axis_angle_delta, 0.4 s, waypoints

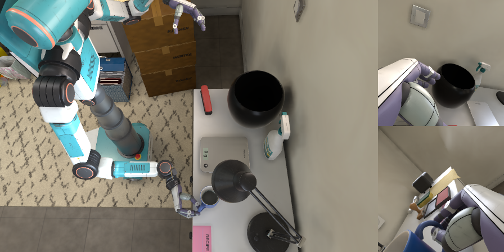R 491 -512 57, 93 -35 -14, -35 -94 0, 3, tips 16 39 121, 21 59 122, 4 56 123, -12 54 120, -28 56 107. L 462 158 359, 13 -83 -55, -98 -19 4, 93, tips 15 10 122, 21 -103 119, 4 -105 123, -13 -106 119, -28 -101 98. Camera 507 -636 1168, -5 41 -91, 100 1 -5

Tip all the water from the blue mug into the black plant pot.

right position: -0.1 0.0 0.3; gripper: 0.0; thumb: 0.2 1.9 -0.9; index: 0.0 -0.9 -0.3; middle: 0.1 -0.9 -0.4; ring: 0.0 0.0 0.0; little: 0.0 -0.1 0.0
left position: 0.0 0.0 0.0
